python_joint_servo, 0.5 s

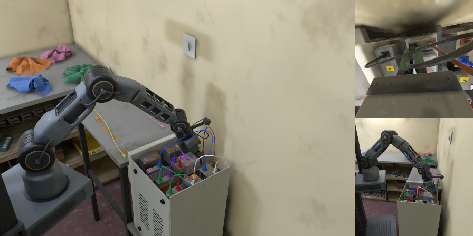R joints 35 42 91 17 23 -29, 553 -314 71, 40 -14 -90, -34 -94 -1, 10. Torso joints 533. Camera -425 -899 968, 69 47 -55, 57 -82 1
arm.servo_j([0.603, 0.734, 1.593, 0.295, 0.402, -0.498])
arm.gripper.move(0.010)
torso.move(0.533)

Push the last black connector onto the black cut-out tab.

arm.servo_j([0.587, 0.776, 1.464, 0.112, 0.637, -0.313])
arm.gripper.move(0.008)
